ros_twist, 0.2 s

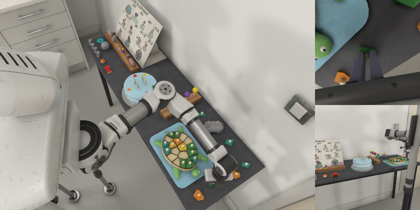R 722 -88 802, 0 0 -100, 99 -12 0, 11. Base. Camera 424 -318 1828, 9 56 -83, 99 -16 0

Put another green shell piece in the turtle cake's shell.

twist: {linear: {x: 0.001, y: 0.000, z: 0.024}, angular: {x: 0.00, y: 0.00, z: 0.00}}
gripper: {position: 0.000}
cmd_vel: {linear: {x: 0.000, y: 0.000}, angular: {z: 0.00}}
